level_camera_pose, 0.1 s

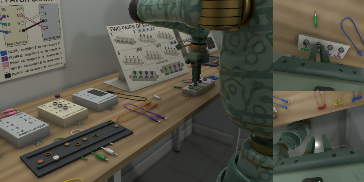R 605 212 1282, -2 100 0, 62 1 78, 25. L 254 354 1095, -1 100 -1, 62 1 78, 13. Base. Camera 405, 0 35 94, 100 0 0
R651553571498600500562501578025 L563588524499600499562501578013 B500500500

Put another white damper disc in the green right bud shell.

L563589523499600499562501578012
